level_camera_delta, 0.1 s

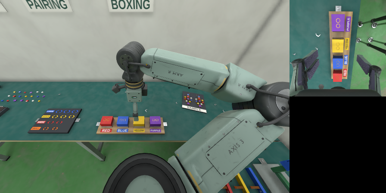R -37 363 281, 0 100 0, 0 0 -100, 100. Base. Head 0 45. Camera 506, 0 71 71, 100 0 0

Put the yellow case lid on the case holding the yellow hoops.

done
